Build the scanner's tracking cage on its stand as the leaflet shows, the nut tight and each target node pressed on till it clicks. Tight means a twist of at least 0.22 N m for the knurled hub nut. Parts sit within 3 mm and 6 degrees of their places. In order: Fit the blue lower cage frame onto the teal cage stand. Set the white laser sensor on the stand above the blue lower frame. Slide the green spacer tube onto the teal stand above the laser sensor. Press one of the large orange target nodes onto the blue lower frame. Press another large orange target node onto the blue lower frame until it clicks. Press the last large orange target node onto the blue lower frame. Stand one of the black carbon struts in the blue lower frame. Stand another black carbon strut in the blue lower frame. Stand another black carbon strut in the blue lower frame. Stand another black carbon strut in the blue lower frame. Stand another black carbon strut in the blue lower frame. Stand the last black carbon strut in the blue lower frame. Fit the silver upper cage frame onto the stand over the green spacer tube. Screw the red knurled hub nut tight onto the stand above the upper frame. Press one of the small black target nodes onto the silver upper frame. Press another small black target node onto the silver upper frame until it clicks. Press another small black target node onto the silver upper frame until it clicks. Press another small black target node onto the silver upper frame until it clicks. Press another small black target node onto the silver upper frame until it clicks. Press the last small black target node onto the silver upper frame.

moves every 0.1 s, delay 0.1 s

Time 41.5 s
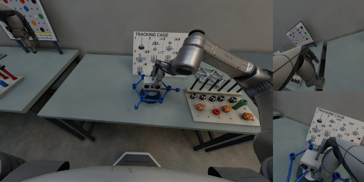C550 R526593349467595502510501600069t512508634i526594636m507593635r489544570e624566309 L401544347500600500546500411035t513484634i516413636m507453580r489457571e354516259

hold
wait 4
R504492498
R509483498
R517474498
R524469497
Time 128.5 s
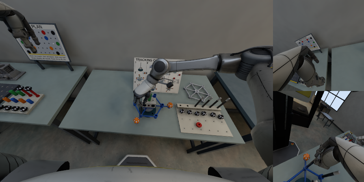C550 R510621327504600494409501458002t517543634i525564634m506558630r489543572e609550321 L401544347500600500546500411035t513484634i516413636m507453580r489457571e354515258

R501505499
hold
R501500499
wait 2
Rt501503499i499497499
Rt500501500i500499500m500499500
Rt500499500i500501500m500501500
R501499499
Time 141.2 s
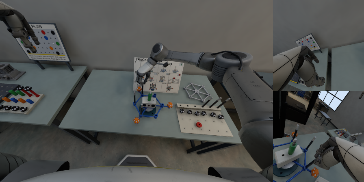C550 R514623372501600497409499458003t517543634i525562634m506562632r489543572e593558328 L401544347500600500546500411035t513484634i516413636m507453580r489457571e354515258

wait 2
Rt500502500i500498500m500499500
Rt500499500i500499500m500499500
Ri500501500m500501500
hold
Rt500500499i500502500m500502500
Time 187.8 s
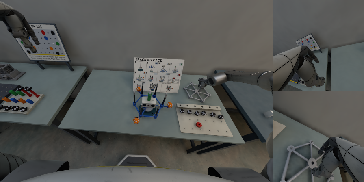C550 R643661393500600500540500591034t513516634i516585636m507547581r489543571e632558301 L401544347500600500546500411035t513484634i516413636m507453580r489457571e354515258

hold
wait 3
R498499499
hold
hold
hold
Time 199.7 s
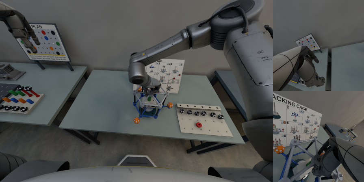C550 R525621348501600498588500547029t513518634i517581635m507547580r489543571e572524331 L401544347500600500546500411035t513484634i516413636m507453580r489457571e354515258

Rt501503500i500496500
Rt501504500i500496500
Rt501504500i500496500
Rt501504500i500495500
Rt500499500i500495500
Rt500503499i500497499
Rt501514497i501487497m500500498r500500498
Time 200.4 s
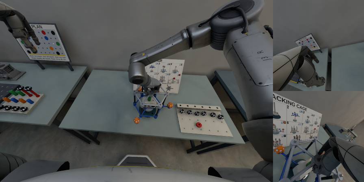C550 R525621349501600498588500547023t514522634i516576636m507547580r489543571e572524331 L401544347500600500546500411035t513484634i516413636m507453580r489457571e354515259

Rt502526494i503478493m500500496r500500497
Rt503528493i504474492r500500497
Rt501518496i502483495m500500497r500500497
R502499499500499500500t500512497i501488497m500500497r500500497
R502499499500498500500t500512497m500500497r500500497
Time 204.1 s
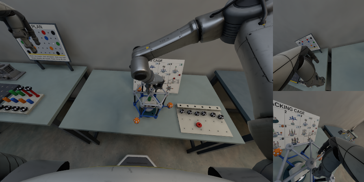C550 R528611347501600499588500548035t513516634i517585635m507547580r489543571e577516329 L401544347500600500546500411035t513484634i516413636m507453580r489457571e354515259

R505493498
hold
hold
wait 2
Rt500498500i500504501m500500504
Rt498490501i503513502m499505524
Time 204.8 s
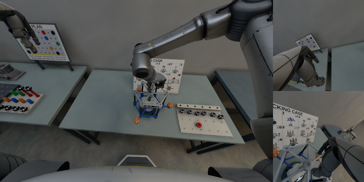C550 R529610347501600499588500548035t513516634i517586635m507547580r489543571e578515328 L401544347500600500546500411035t513484634i516413636m507453580r489457571e354515258

R501499499t497481500i505521500m498523544
Rt497478499i507519499m497557547
Rt498485498i506513498m500557529
Rm503536508
Rm503516499
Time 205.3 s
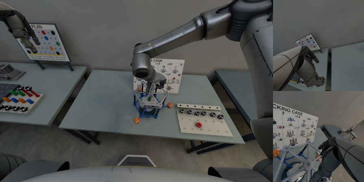C550 R529610347501600499588500548100t509491633i524611635m505603636r489543571e578515328 L401544347500600500546500411035t513484634i516413636m507453580r489457571e354515258

Rt500499500
R502498498t501504500i500499500m500498500
R504493497500501500500t501507501i500495501m500491501
R509488496t502511500i500492500m500488500
R520491492500503501500t501508501i501491500m500489500
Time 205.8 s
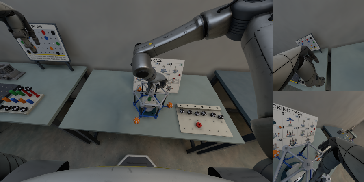C550 R530608346501600499588500547096t509495634i525608636m507605636r489543571e580514327 L401544347500600500546500411035t513484634i516413636m507453580r489457571e354515258

R533497487500505501500i501490500m500489500
R544506482500506500500t500501499i500490500m500489500
R550513480500507499500t500501498i500490500m500489500e535504489
R551518480500507500500t501505499i500490500m500495500e535506487
R550520480500507500500t501508500i500490500m500495500
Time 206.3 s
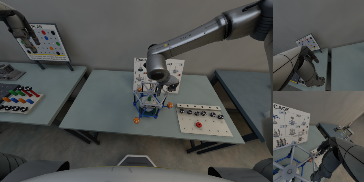C550 R549610339500600499592500539071t511503634i526592636m507587635r489543571e597514321 L401544347500600500546500411035t513484634i516413636m507453580r489457571e354515259

R550521480500507499500t502510500i500495500
R550521480500507499500t502511500i500496500m500497500
R550521480500507500500t500504500i500497500m500497500
R550521480500507500500t501517498i499489499m500490498r500500498
R550522480500507499500t500501500i500500499m500501500r499500500
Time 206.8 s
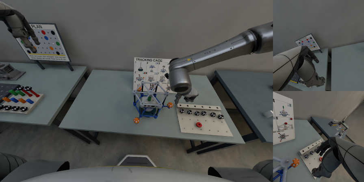C550 R574621329500600499596500527051t513515634i526582636m507582635r489543571e617520311 L401544347500600500546500411035t513484634i516413636m507453580r489457571e354515258

R549522480500507499500t500503500i500501500m500501500r500500501e530509477
R547523481500506499500t499496501i500505501m500505501r500500501
R544524482501506500500
R541526484501506500500i500501500
R537528485500505499500t500499500
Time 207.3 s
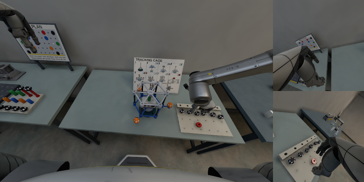C550 R598634320500600500599500516048t513519634i525583636m507583635r489543571e632526298 L401544347500600500546500411035t513484634i516413636m507453580r489457571e354515259

R532531487500504499500
R526534489500504499500
R519535491501503500500e502521503
R513534494501502500500
R507526497
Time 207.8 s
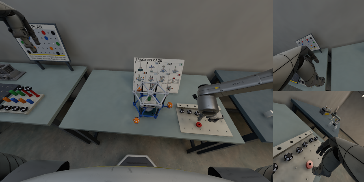C550 R612651315500600500600500509048t513518634i525583636m507583635r489543571e636536296 L401544347500600500546500411035t513484634i516413636m507453580r489457571e354515259

R503519498
R501510499
R500504499
hold
R500500499
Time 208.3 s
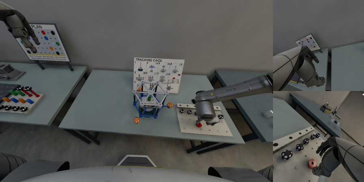C550 R614658314501600500600499509048t513518634i525583636m507583635r489543571e635540298 L401544347500600500546500411035t513484634i516413636m507453580r489457571e354515259

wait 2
R500499499
hold
R499499499
hold
R499499499
hold
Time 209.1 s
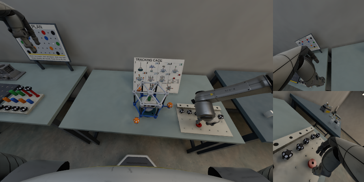C550 R613658314501600500600499509048t513518634i525583636m507583635r489543571e635540298 L401544347500600500546500411035t513484634i516413636m507453580r489457571e354515259

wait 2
R500506498
R500514498500501501500
R500519498
R501520498
R501517499
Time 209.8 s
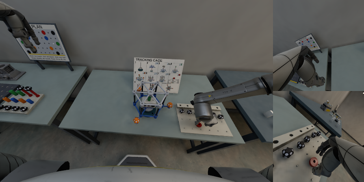C550 R613664314500600500600500508048t513518634i525583636m507583635r489543571e634546300 L401544347500600500546500411035t513484634i516413636m507453580r489457571e354515259

R500512499500500500500
R499506499
hold
R500500499
hold
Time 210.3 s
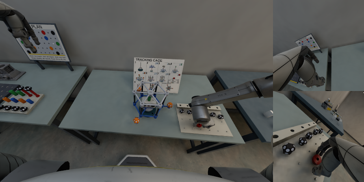C550 R613669314500600500600500508048t513518634i525583636m507583635r489543571e633549301 L401544347500600500546500411035t513484634i516413636m507453580r489457571e354515259

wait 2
Rt501504500i500496500m500496500
Rt501506500i500495500m500495500
Ri500495500m500495500
Rt501505500i500495500m500495500
Rt501505500i500495500m500495500
Ri500495500m500495500
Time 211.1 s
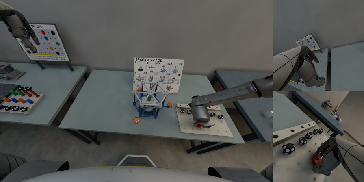C550 R613669314500600500600500508035t514525634i525576636m507576635r489543571e633549301 L401544347500600500546500411035t513484634i516413636m507453580r489457571e354515259

Rt501505500i500494500m500495500
Rt500501500i500499500m500499500
Rt501510498i499496499m500497499r500500499
Rt502518495i499493497m500493497r500500497
Rt502523493i499489497m499490496r500500497
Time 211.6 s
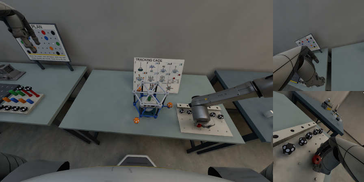C550 R613669314500600500600500508029t515528634i525573636m507573636r489543570e633549301 L401544347500600500546500411035t513484634i516413636m507453580r489457571e354515259

Rt502521494r500500497
R501495499t502521494i498488497m500489496r500500497
R500487499t502521494m500489496r500500497
R499476499t502521494r500500497e503480496
R498464500500499500500t502521494r500501497e505471492
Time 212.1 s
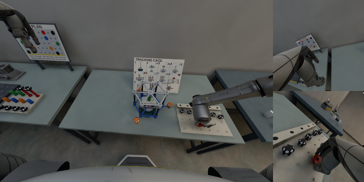C550 R613664314500600500600500508027t515529634i526573635m507572635r489544565e634545300 L401544347500600500546500411035t513484634i516413636m507453580r489457571e354515259

R495455501500496500500t502521494r500501497e507464488
R491450502500493500500t502521494r500501497
R485449505500489500500t501521494r500501498
R479451508500485499500t501521494r500501498
R472455510500481499500t501521494r500502499
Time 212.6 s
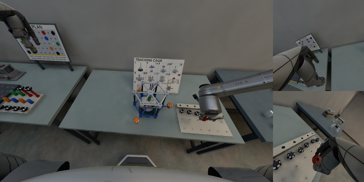C550 R607640316500600500597500523027t515529634i526573635m506572635r489545561e636527293 L401544347500600500546500411035t513484634i516413636m507453580r489457571e354515259

R466459512500477500500t501521494
R462464514499473500500t501521494e486474506
R458469515500470500500t501521494e482475510
R455474516500469500500t501521494
R453478517500468500500t501521494
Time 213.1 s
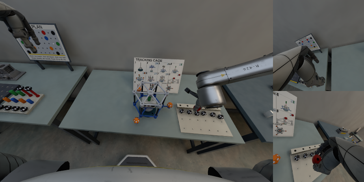C550 R587622324501600500575500566027t515529634i526573635m506572635r489547560e629514296 L401544347500600500546500411035t513484634i516413636m507453580r489457571e354515259

R452480518500467500500t501521494
R452480518500466501500t501521494
R452480518500466501500t501521494e483480506
R452480518500466501500t501521494e483480505
R452480518500466501500t501521494e484482503
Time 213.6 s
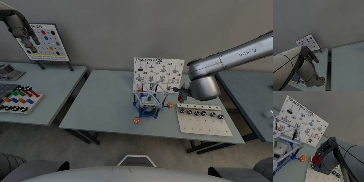C550 R562612334502600500525500597027t515529634i526573635m506572635r489547560e619504301 L401544347500600500546500411035t513484634i516413636m507453580r489457571e354515259

R452481518500466502500t501521494e485483502
R453482518501467502500t501521494e484484503
R454484517501467502500t501521494e482486506
R456488516500468502500t500521494
R459493516500470502500t500521494
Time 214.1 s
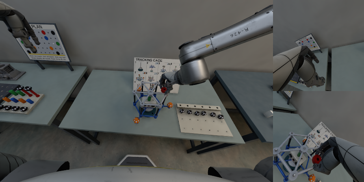C550 R538604343501600500466500594027t515529634i526573635m506572635r489547560e609496304 L401544347500600500546500411035t513484634i516413636m507453580r489457571e354515259

R465500515500475502500t500521494
R472508511500480502500t500521494
R482513507500487501500t500521494
R492514503500493501500t500521494
R498511501t500521494
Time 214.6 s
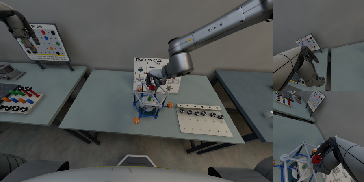C550 R525608348501600500439501579027t515529634i526573635m506572635r489547560e599496311 L401544347500600500546500411035t513484634i516413636m507453580r489457571e354515258

R501506499t500521494
Rt500521494
R501500499t500521494
Rt500521494
Rt500521494
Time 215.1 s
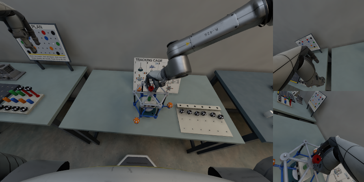C550 R524610348500600500438500579027t515529634i526573635m506572635r489547560e600498312 L401544347500600500546500411035t513484634i516413636m507453580r489457571e354515258

Rt500521494
Rt500521494
Rt500521494
R502500498t500521494
Rt500521494
Rt499521494
Rt499521494
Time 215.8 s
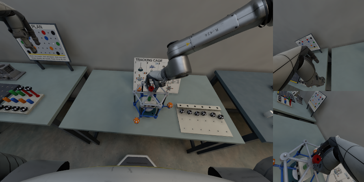C550 R525610348500600500439500579027t515529634i526573635m506572635r489547560e600499312 L401544347500600500546500411035t513484634i516413636m507453580r489457571e354515258

Rt499521494
Rt499521494
R501502498t499521494
R501505498t499521494
R501507498t499521494
R502507498t499521494
R501505499t499521494
R501502499t499521494
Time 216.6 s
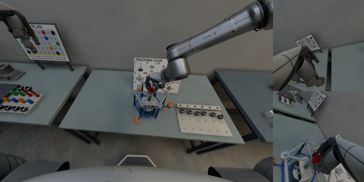C550 R525613348500600500438500579027t515529634i526573635m506572635r489547560e601502314 L401544347500600500546500411035t513484634i516413636m507453580r489457571e354515258

R502501499501500500500t499521494
Rt499521494
Rt499521494
Rt499521494
R502500499500502500500t499521494
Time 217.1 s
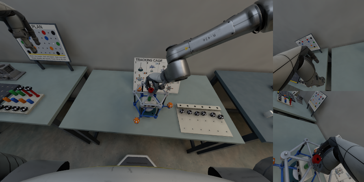C550 R525613348500600501438499579027t515529634i526573635m506572635r489547560e601503314 L401544347500600500546500411035t513484634i516413636m507453580r489457571e354515259

R502500499500513500500t499521494e499507504
R501501499500526500500t499521494
R501501499500540500500t498521494e486517516
R501500499500549500500t498521494
R501500499500553500500t498521494e459511522
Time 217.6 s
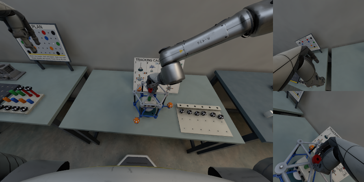C550 R524613348499600500486500599027t515529634i526573635m507572635r489547560e596508319 L401544347500600500546500411035t513484634i516413636m507453580r489457571e354515259

R501501499501554499500t498521494
R501500499501554499500t498521494
R501500499500554499500t498522493m500491497
R501500499500554499500t498522493
R501500499500554499500t498522493e469519512
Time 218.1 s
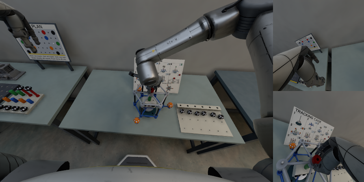C550 R525613348500600500573500569027t515528634i526572635m507572635r489547560e577515328 L401544347500600500546500411035t513484634i516413636m507453580r489457571e355515259

R501500499500554499500t498522493
R501500499500554500500t498522494
R501500499500554500500t498522493
R502500500500554500500t498522494
R502500500500554500500t498522494
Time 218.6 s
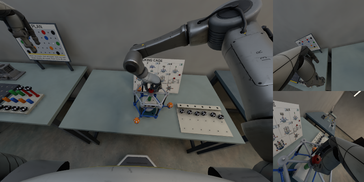C550 R525613348500600500598500480027t515528634i526572635m507572635r489547560e571526332 L401544347500600500546500411035t513484634i516413636m507453580r489457571e355515259

R502500500500554500500t498522494e507521503
R502500500500554500500t498522493
R502500500500554501500t498522493
R502500499500554501500t498522493
R502500499500554501500t498522494
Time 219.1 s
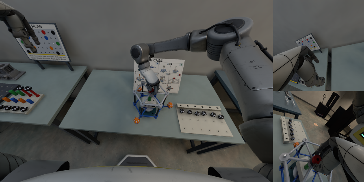C550 R525613348501600500539500408027t515528634i526572635m507572635r489547560e580536332 L401544347500600500546500411035t513484634i516413636m507453580r489457571e355515258

R502500499500555501500t498522494
R502500499500555501500t498522494e541506488
R503500499500554501500t498522494
R503500499500554501500t498522494
R503500499500555501500t498522494
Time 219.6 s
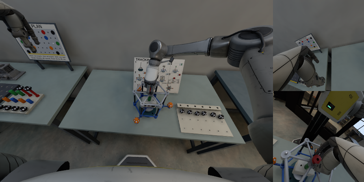C550 R525613348501600500447500415027t515528634i526572635m507572635r489547560e600538325 L401544347500600500546500411035t513484634i516413636m507453580r489457571e354515258

R503499499500555501500t498522494
R503500499500554501500t498522494
R502500498501554501500t498521494
R502500498501554501500t498521494
R502500498501553501500t497521494e506455485
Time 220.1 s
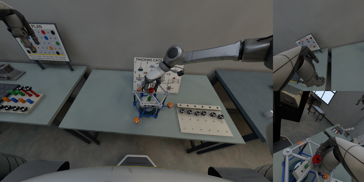C550 R524613348501600500400501495027t515529634i526572635m507572635r489547560e617530314 L401543347500600500546500411035t513484634i516413636m507453580r489457571e354515258

R501500498501546501500t497521494
R501500498501536501500t497521494
R502499498500520501500t497521494
R502499498500508500500t497521494
Rt497521494
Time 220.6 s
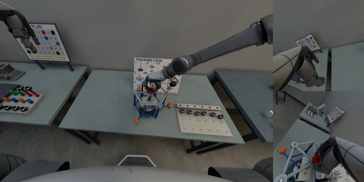C550 R525613348500600500411500546027t515529634i526573635m507572635r489547560e609508312 L401544347500600500546500411035t513484634i516413636m507453580r489457571e355515259

Rt497521494
Rt498516496i499491498m500492498
Rt499505499i500497499m500497499
Rt500499500i499500500m500500499
Ri499500500m500500499
Rt500499500i499500500m500501500
Rt500499500i500500499
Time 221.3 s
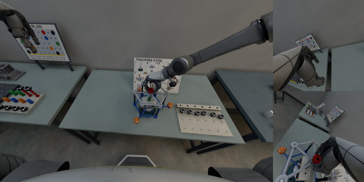C550 R525613348500600500411500546032t515527634i526575636m507575636r489547560e608507312 L401544347500600500546500411035t513484634i516413636m507453580r489457571e354515258

Rt499497500i500502500m500502500
Rt499494500i500506500m500506500r500499503
Rt499492500i500509500m500509500r500497506
Ri500505500m500506500r500497507
Rm500501500r500498507
Rt500499500i500499500
